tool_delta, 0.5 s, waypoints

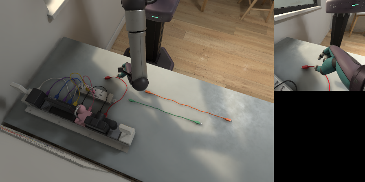R -113 938 558, -64 75 15, 23 0 97, 10, tips 15 29 124, 15 65 125, 7 43 74, -10 40 66, -21 39 60. Base. Camera 1797, -1 90 43, 100 1 0

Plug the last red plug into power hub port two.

R521494500508499491506t500496500i500504500m500500499r500501500l500500500 B500500500
